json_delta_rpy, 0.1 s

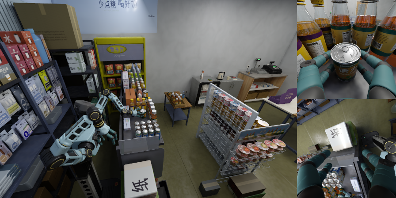R 281 -297 291, 21 -7 -97, -93 28 -22, 74, tips 18 -45 131, 19 45 131, -19 45 131, -19 -45 131. L 568 267 67, 92 24 -31, 25 -97 0, 58, tips 19 35 130, 19 -39 131, -19 -36 131, -19 33 131. Base. Camera 444 -885 926, 14 85 -50, 99 -17 0

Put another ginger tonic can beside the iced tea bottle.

{"right": {"position": {"x": 0.4, "y": 0.1, "z": 0.0}}, "left": {"position": {"x": 0.3, "y": 0.1, "z": -0.1}, "grip": 0.38, "thumb": {"thumb_x": -0.3, "thumb_y": 13.0, "thumb_z": 4.5}, "index": {"index_x": 1.0, "index_y": -20.5, "index_z": 9.5}, "middle": {"middle_x": 1.0, "middle_y": -19.3, "middle_z": 9.5}, "ring": {"ring_x": 1.0, "ring_y": 18.5, "ring_z": 9.5}}}
